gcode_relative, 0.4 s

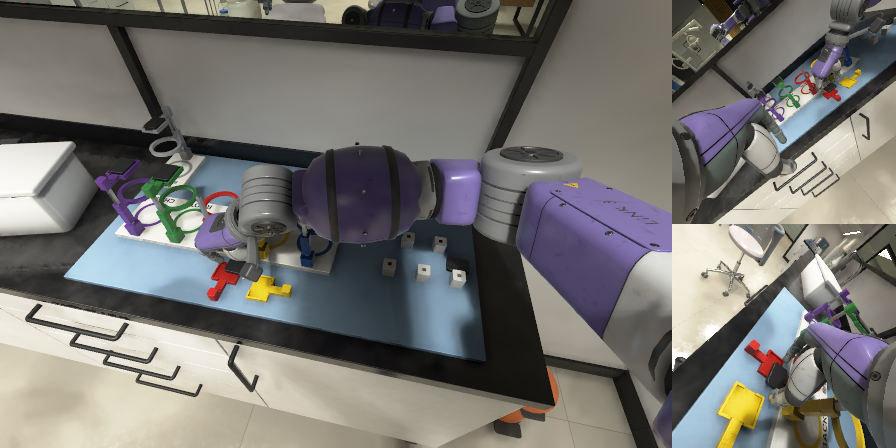R 448 83 39, 16 -7 -99, 45 89 1, 32, tips 15 14 124, 15 79 125, 6 44 75, -10 40 66. L 349 370 203, 0 0 -100, -84 54 0, 17, tips 15 -24 124, 15 -69 125, 6 -43 74, -10 -40 66. Base. Head -14 49. Camera 104 -18 497, 64 -15 -75, -23 -97 0

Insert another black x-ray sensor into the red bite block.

T1 G91 G1 X0.2 Y0.1 Z-5.1 A0.0 B0.0 C0.0 S20.5
T1 M100 (thumb) -0.1 9.0 0.1
T1 M100 (index) 0.1 -7.6 0.0
T2 G91 G1 X0.0 Y0.0 Z0.0 A0.0 B0.0 C0.0 S17.0
